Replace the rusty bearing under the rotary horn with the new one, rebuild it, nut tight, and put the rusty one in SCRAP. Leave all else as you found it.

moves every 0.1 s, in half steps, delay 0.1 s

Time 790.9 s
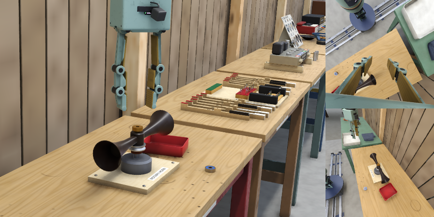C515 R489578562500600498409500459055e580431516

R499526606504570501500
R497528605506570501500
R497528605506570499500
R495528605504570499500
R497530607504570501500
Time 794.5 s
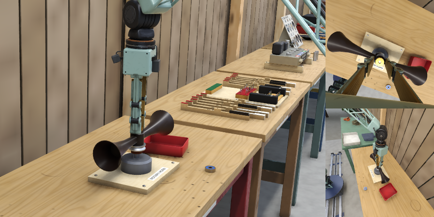C515 R486621656500600500514500599039e553474581

hold
hold
hold
R500500500500466500500
R500500500500430500500
R500498500500416500500
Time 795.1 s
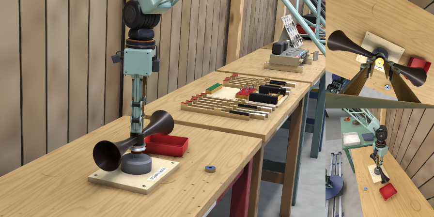C515 R486621656500600500504500600031e553474581

R500498500500418500500
R500498500500418500500
R500498500500418500500
R500498502500420500500
R500498502500418500500
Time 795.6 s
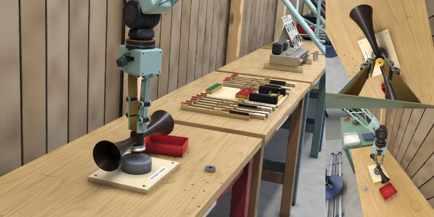C515 R487621656500600500427500568031e553474580

R500498502500418500500
R500498502500418500500
R500498502500418500500
R500498502500418500500
R498498502500420500500
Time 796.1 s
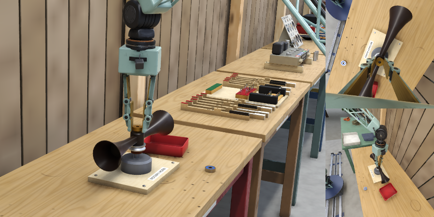C515 R487621656500600500400500496031e553474580

R498498502500420500500
R498498502500418500500
R498498502500418500500
R498498502500418500500
R498498502500418500500
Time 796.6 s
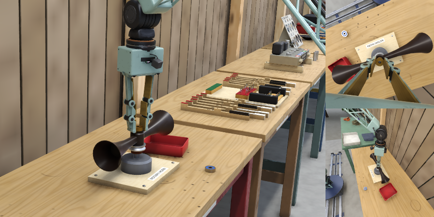C515 R487621656500600500431500427031e553474580

R498498502500420500500
R498498502500418500500
R498498502500418500500
R498498502500420500500
R498498502500418500500
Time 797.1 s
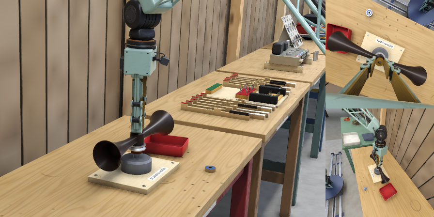C515 R487621656500600500502500400031e553474580

R498498500500418500500
R498498500500420500500
R498498500500418500500
R498498500500418500500
R498498500500418500500
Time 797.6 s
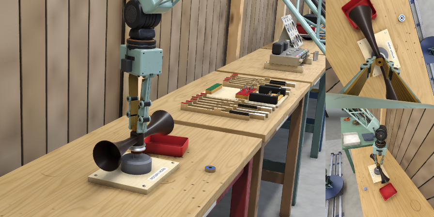C515 R487621656500600500572500431031e553474580

R498498500500418500500
R498498500500420500500
R498498500500420500500
R498498500500418500500
R498498500500418500500
